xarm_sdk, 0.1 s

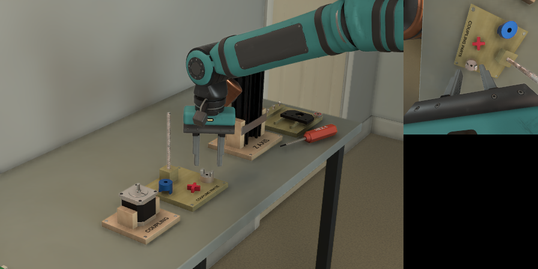R 613 149 824, 0 0 -100, 53 85 0, 40. Camera -540 871 1476, 78 -48 -40, -51 -86 2
arm.set_servo_cartesian([613.1, 148.7, 824.2, 179.9, 0.1, 148.2])
arm.set_gripper_position(307)

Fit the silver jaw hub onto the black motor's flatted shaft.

arm.set_servo_cartesian([613.4, 148.7, 821.8, 179.9, 0.1, 148.2])
